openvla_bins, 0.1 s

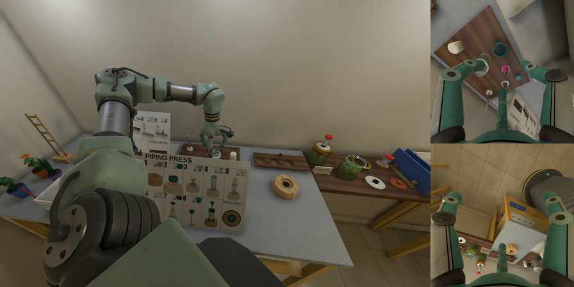R 612 313 138, 1 76 64, -98 -13 16, 142, tips 0 -82 147, 71 41 147, -71 41 147. L -12 21 681, 0 78 62, -16 62 -77, 69, tips 0 43 147, 37 -21 147, -37 -21 147. Base. Head 44 40. Camera 674, 0 -76 -64

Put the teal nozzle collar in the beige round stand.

128 128 128 128 128 128 255 128 128 128 128 128 128 128 128 128 128 145 142 128 128 128 126 128 128 128 128 128 128 128 128 128 128 128 128 128 128
